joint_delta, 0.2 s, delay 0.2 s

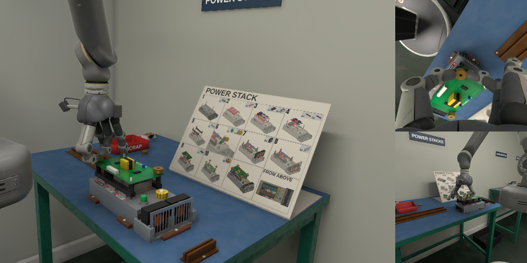R joints 28 19 41 135 -33 39 2, 425 65 104, 0 0 -100, 94 34 0, 19, tips 0 -23 157, 30 106 172, 0 19 159, -30 98 175. Torso joints 748. Base. Camera -133 -564 391, 84 49 -24, 52 -85 6

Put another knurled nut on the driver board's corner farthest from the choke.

R500500500501499499499502t500498500i500502499m500502500r500500500 B500500500
